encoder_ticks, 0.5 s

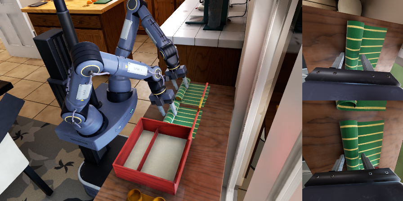R joints -21 36 21 109 -56 50 -14, 432 3 36, 32 0 -95, 95 1 32, 53. L joints 34 16 41 122 -54 41 -47, 427 234 36, 31 2 -95, 95 2 31, 53. Torso joints 384. Base. Camera 706 -702 719, -36 70 -62, 92 39 -9
1811,2456,2290,3287,1411,2616,1894,53,2436,2232,2518,3435,1429,2513,1518,53,384,0,0,2048

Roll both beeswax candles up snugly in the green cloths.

1740,2439,2226,3370,1242,2540,2080,34,2419,2190,2465,3526,1244,2365,1690,34,384,0,0,2048
